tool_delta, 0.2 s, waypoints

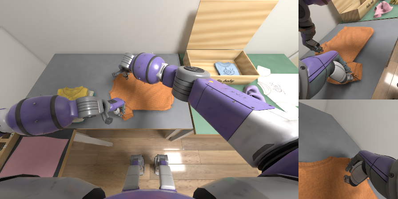R -157 522 449, 0 100 0, -49 0 87, 15, tips 16 35 122, 21 63 124, 4 67 125, -12 66 122. L -155 533 195, 1 99 -16, -47 -14 -87, 0, tips 16 -38 125, 21 -51 126, 6 -48 126, -12 -47 122. Base. Head 0 62. Camera 571, 0 88 47, 100 0 0

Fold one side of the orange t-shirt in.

R492479487501500505512t499490502i500505501m500501501r500503500 L500500500500500500501t504465482i498522489m499511494r500500499 B500500500
